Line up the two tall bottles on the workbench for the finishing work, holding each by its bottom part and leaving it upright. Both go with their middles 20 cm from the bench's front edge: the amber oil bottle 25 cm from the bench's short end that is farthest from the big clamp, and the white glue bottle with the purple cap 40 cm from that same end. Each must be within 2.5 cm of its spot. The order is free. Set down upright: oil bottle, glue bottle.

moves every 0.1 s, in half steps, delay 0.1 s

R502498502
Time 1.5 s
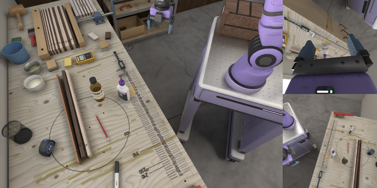C556 R520632436500600500594500465094e599519406

R501502496504500499500
R501508487511498496500
R499514474523496491500
R494522460534494487500
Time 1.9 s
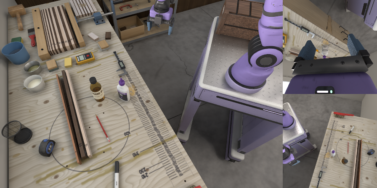C556 R520633434502600506594500466094e598519405

R491530447544490485500
R487536435552486483500
R485540428554482485500
R483540426554478487500
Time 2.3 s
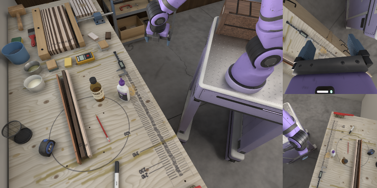C556 R517641421510591540597500474094e590522396

R480540424553472489500
R475544419551468491500
R472546416548464496500
R470546416545460501500
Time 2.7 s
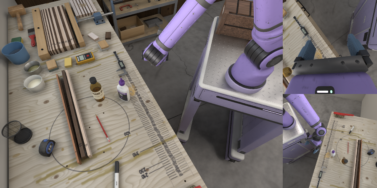C556 R513651404503568573600500496094e575531378

R469548419540456504500
R465552419536452505500e458564407
R461554422530448508500e465566411
R458556425526446509500e472568414
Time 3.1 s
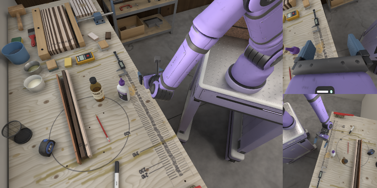C556 R506662385473544586595500530094e564544356

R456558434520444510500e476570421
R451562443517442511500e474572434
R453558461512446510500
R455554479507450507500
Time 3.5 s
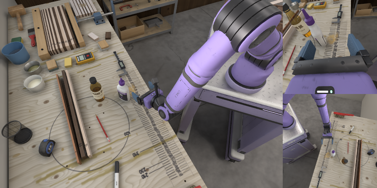C556 R496676371436528572575500566094e559559339

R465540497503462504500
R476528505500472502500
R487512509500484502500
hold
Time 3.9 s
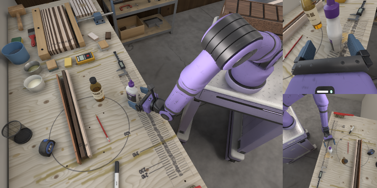C556 R489684369419525554555500583094e553570334

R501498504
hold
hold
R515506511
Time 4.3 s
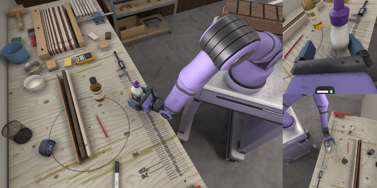C556 R488685370419524553554500584094e552571334

R528514519
R531524520
R526526517
R517518511
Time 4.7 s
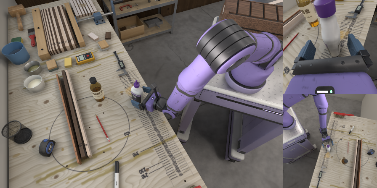C556 R493689373419524553555500584094e551573334

hold
hold
hold
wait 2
R504494501
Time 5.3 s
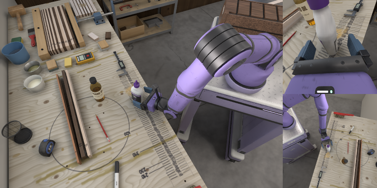C556 R494691374419525553555500584094e550576333

hold
hold
hold
R497502505
R491506508502500502486
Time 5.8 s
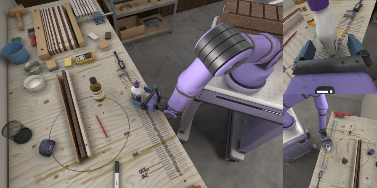C556 R494690374419525553555500584094e550575333

R486508511
R484508511500500500486
R484506511
R488504511500500500485
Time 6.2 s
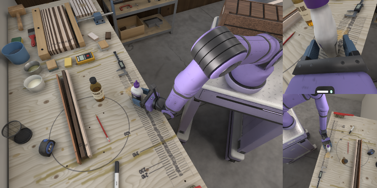C556 R491692376419524553555500584067e548578334

R493502507
R497498505500500500484
hold
R502494502
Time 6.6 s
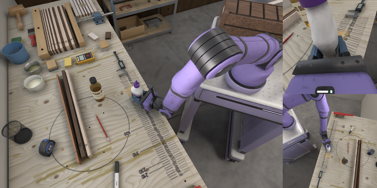C556 R489693377419524553555499584041e547579335

hold
R502492502
R502480502
R502466502
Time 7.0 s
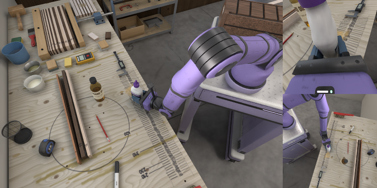C556 R489693377419524553555499584041e547579335

R504448501e520454516
R504438501
R502456502
hold
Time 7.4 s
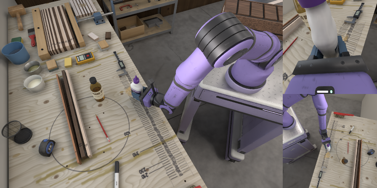C556 R489683377419524553555499584041e551569338

hold
hold
R501496484500498502500
R497494464500494502500
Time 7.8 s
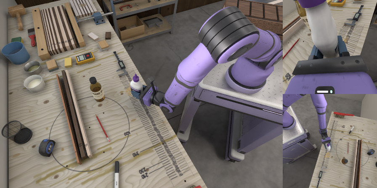C556 R489682377419524553555499584041e552568338

R493494436500486500500
R489496415500476500500
R485498399500470500500
R484498395498466500500
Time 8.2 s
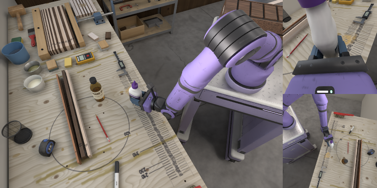C556 R487681364414524544546499589041e555568333

R486502393498466500500
R486506395500466500500e510510478
R488510402500470502500e504516481
R489514415500474502500
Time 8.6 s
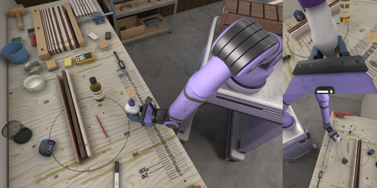C556 R484683341405524522522500597041e558569328

R493524436500482500500
R496530460
R499530478
R502524491
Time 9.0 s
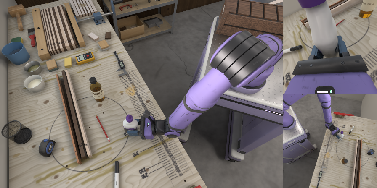C556 R482688326403524509509500600041e558575323

R502516498
R500510500
R502504502
hold
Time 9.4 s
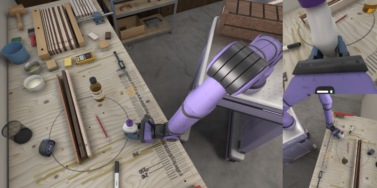C556 R482693325403524509509500600041e557580321

R502496502
hold
R502496502500498500540
R504496501500498500540
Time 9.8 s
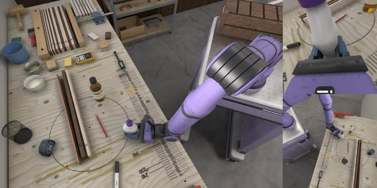C556 R482693325403524509509500600044e557580321

R508496500500500500539
R524494499
R544490497
R570486494
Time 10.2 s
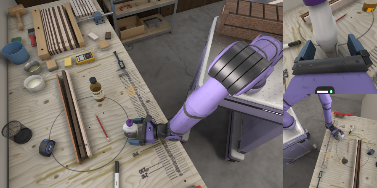C556 R486693325403524509509500600094e558579321

R592486491498502500500
R605484493498504500500
R602482501500506502500e539478480
R585480525500506502500
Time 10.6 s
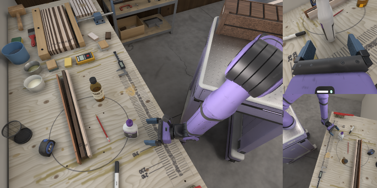C556 R505690323403524510511501599094e565574317

R554480552500506500500
R502482571500506500500
R456486583500508500500
R432488586500508500500
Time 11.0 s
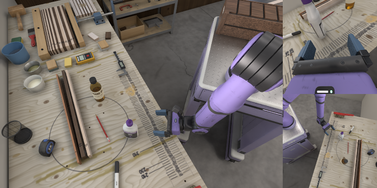C556 R511686335404524514515500599094e567570318

R429490582500506500500
R427492580500506500500
R422492579500506500500e454500556
R419492574500506500500
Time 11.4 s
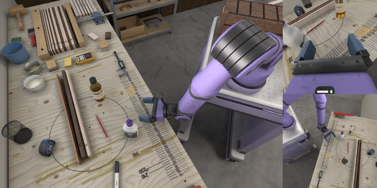C556 R495685352405524519520500598094e558570328

R418494568500506500500
R414496561500506500500
R411500555500506500500
R410502549500506500500
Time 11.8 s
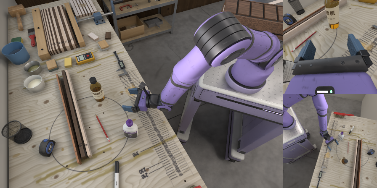C556 R475684366406524524524500597094e549571338

R415502542
R431500531500502500500
R455500518
R479500506
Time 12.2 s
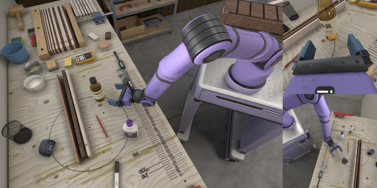C556 R458685374407524526527500596094e542576345

hold
hold
hold
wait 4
R490504502
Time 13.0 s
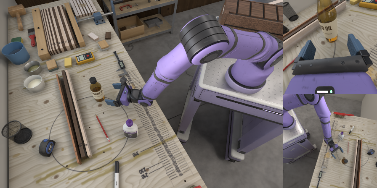C556 R456686374407524526527500596094e541577346

R475512507
R458518513
R446522517
R446522517
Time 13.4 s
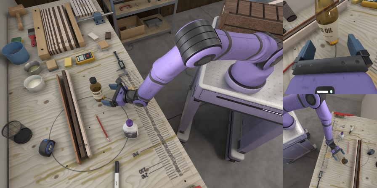C556 R449689375407524526527500596094e538581347

R452514516498500500494
R462508514
R469504510500500500492
R479502506
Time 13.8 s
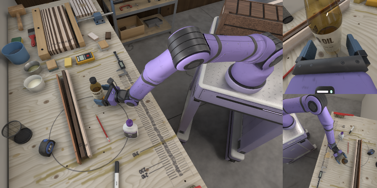C556 R438693378407524526527501596083e534588350

R485498507500500500485
R491498506
R497498505500500502484
R500496502
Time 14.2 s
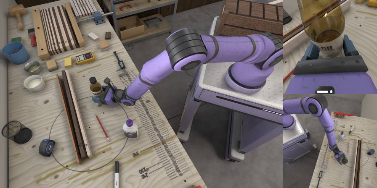C556 R435693379407525526527500596058e532591351

R502494500500500500500
hold
R502490502
R502480502
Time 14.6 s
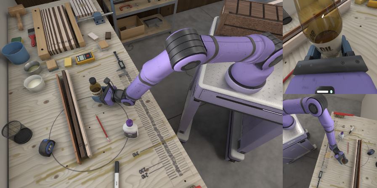C556 R435693379407524526527500596056e532591351

R502466502
R502448502
R502438502
R502456502
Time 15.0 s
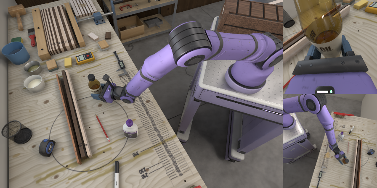C556 R435685379407524526527500596056e534586351

hold
R502496502
hold
hold
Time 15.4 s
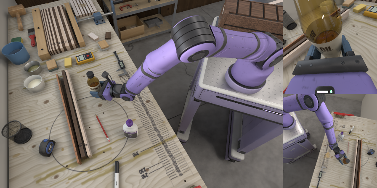C556 R435682379407524526527500596056e536581352

hold
hold
R502496502
hold
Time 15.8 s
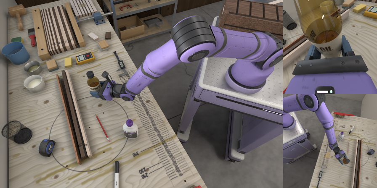C556 R435682379407524526527500596056e536581352

hold
R506476499
R509450494
R513422485500498500500
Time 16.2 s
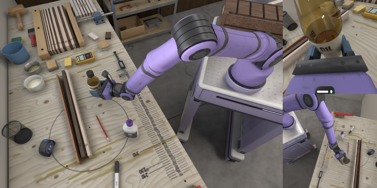C556 R435679379407524526527500596056e537580352

R519404476500496500500
R526398466500494500500
R530398457500494500500
R536406448498492500500
